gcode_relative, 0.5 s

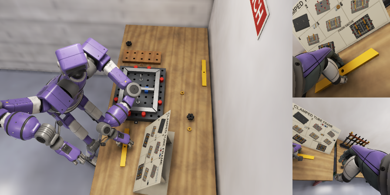R 350 -379 326, 0 0 -100, 100 0 0, 40, tips 15 19 124, 24 75 126, 7 75 126, -10 41 66. L 428 -113 19, 0 0 -100, -91 -42 0, 37, tips 15 -20 124, 24 -72 125, 6 -73 125, -10 -40 66. Base. Camera 900 -627 1529, -29 49 -82, 88 47 -2

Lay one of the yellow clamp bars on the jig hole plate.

T1 G91 G1 X0.0 Y0.0 Z0.0 A0.0 B0.0 C0.0 S40.2
T2 G91 G1 X-0.3 Y0.7 Z-2.4 A0.0 B0.0 C0.0 S12.8
T2 M100 (thumb) 0.2 -4.5 0.1
T2 M100 (index) 0.1 2.1 0.3
T2 M100 (middle) 0.0 7.3 0.0
